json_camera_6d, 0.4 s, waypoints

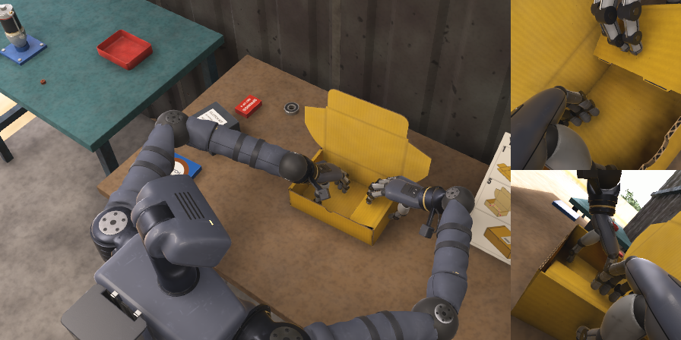R 327 97 1585, -26 41 88, -78 -63 6, 52, tips 15 15 124, 21 82 126, 4 82 125, -12 78 121, -27 79 109. L 207 71 1676, 11 63 77, -82 50 -29, 67, tips 15 -6 125, 21 -88 125, 4 -88 125, -12 -89 121, -27 -90 109. Base. Camera 1370, -9 -63 -77
{"right": {"position": [0.327, 0.097, 1.585], "rotation": [-0.575, 0.665, -0.476, -0.777, -0.627, 0.063], "gripper": 0.052, "thumb": [0.015, 0.015, 0.124], "index": [0.021, 0.082, 0.126], "middle": [0.004, 0.082, 0.125], "ring": [-0.012, 0.078, 0.121], "little": [-0.027, 0.079, 0.109]}, "left": {"position": [0.207, 0.071, 1.676], "rotation": [0.566, 0.597, -0.568, -0.817, 0.501, -0.287], "gripper": 0.067, "thumb": [0.015, -0.006, 0.125], "index": [0.021, -0.088, 0.125], "middle": [0.004, -0.088, 0.125], "ring": [-0.012, -0.089, 0.121], "little": [-0.027, -0.090, 0.109]}, "base": [0.000, 0.000, 0.000]}

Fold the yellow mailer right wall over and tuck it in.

{"right": {"position": [0.331, 0.107, 1.598], "rotation": [-0.578, 0.662, -0.477, -0.808, -0.544, 0.226], "gripper": 0.039, "thumb": [0.015, 0.021, 0.124], "index": [0.021, 0.075, 0.125], "middle": [0.004, 0.077, 0.125], "ring": [-0.012, 0.075, 0.121], "little": [-0.027, 0.077, 0.109]}, "left": {"position": [0.207, 0.083, 1.690], "rotation": [0.572, 0.597, -0.562, -0.810, 0.518, -0.274], "gripper": 0.064, "thumb": [0.023, -0.009, 0.126], "index": [0.022, -0.089, 0.125], "middle": [0.004, -0.088, 0.125], "ring": [-0.012, -0.089, 0.121], "little": [-0.028, -0.091, 0.109]}, "base": [0.000, 0.000, 0.000]}
